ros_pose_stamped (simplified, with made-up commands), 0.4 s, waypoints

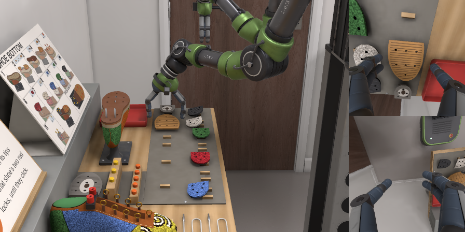R 303 -492 245, 0 0 -100, 3 100 0, 65, tips 0 -41 146, 12 40 146, -12 40 146. L 456 -176 49, 0 0 -100, 100 -1 0, 99, tips 0 59 145, 12 -58 147, -12 -58 147. Base. Camera 424 1307 710, 0 -91 -41, -100 0 -1
right_pose: {position: {x: 0.3032, y: -0.4922, z: 0.2447}, orientation: {x: 0.016, y: 1.000, z: -0.001, w: 0.001}}
right_gripper: {position: 0.0646}
right_thumb: {thumb_x: 0.0000, thumb_y: -0.0413, thumb_z: 0.1457}
right_index: {index_x: 0.0115, index_y: 0.0405, index_z: 0.1465}
right_middle: {middle_x: -0.0115, middle_y: 0.0403, middle_z: 0.1465}
left_pose: {position: {x: 0.4563, y: -0.1761, z: 0.0489}, orientation: {x: 0.712, y: 0.703, z: 0.000, w: 0.003}}
left_gripper: {position: 0.0994}
left_thumb: {thumb_x: 0.0000, thumb_y: 0.0589, thumb_z: 0.1454}
left_index: {index_x: 0.0115, index_y: -0.0578, index_z: 0.1469}
left_middle: {middle_x: -0.0115, middle_y: -0.0575, middle_z: 0.1466}
base: {forward: 0.0000, left: 0.0000, turn_left: 0.000}

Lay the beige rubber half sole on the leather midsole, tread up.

right_pose: {position: {x: 0.3035, y: -0.4901, z: 0.2441}, orientation: {x: 0.016, y: 1.000, z: -0.001, w: 0.000}}
right_gripper: {position: 0.0641}
right_thumb: {thumb_x: 0.0000, thumb_y: -0.0412, thumb_z: 0.1458}
right_index: {index_x: 0.0115, index_y: 0.0404, index_z: 0.1465}
right_middle: {middle_x: -0.0115, middle_y: 0.0407, middle_z: 0.1465}
left_pose: {position: {x: 0.4546, y: -0.1746, z: 0.0195}, orientation: {x: 0.711, y: 0.703, z: 0.000, w: 0.003}}
left_thumb: {thumb_x: 0.0000, thumb_y: 0.0589, thumb_z: 0.1449}
left_index: {index_x: 0.0115, index_y: -0.0575, index_z: 0.1465}
left_middle: {middle_x: -0.0115, middle_y: -0.0580, middle_z: 0.1461}
